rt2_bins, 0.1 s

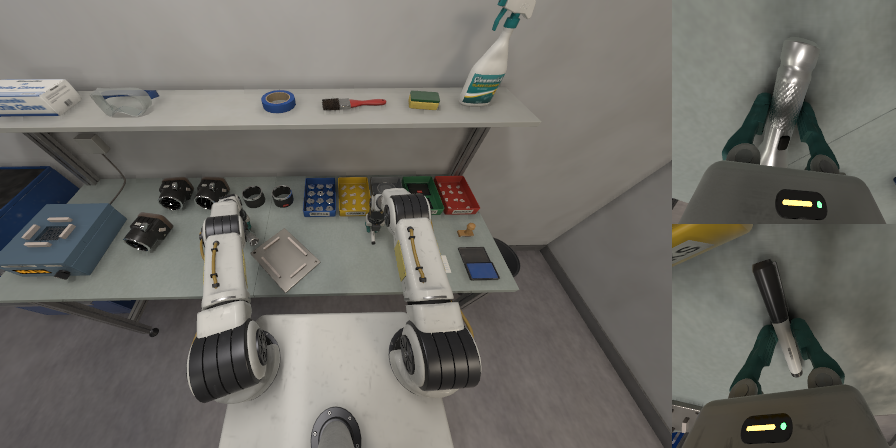R 576 -174 17, 9 0 -100, -4 -100 0, 16. L 594 393 19, 14 11 -98, 60 -80 0, 26. Camera 19 -1 828, 59 -1 -81, -2 -100 0

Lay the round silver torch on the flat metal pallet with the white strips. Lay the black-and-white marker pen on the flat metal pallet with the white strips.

0 128 128 128 128 128 128 255 128 129 128 128 129 128 197
